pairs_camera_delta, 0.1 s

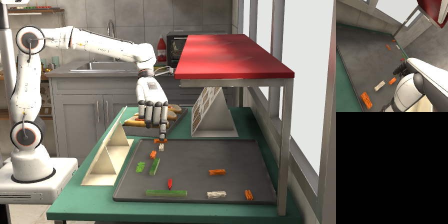R -49 67 1479, -8 96 25, 36 27 -90, 91, tips 21 -10 177, 21 143 178, 9 62 105, -14 57 94, -31 56 84. Base. Camera 540, -2 -96 -27

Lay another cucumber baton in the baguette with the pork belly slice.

position x=+2 y=+21 z=-51 rotation rx=-1.1 ry=+7.4 rz=+3.1 grip=-1 thumb thumb_x=+0 thumb_y=+0 thumb_z=+0 index index_x=+0 index_y=+0 index_z=+0 middle middle_x=+0 middle_y=+0 middle_z=+0 ring ring_x=+0 ring_y=+0 ring_z=+0 little little_x=+0 little_y=+0 little_z=+0 | base forward=+0 left=+0 turn_left=+0.0
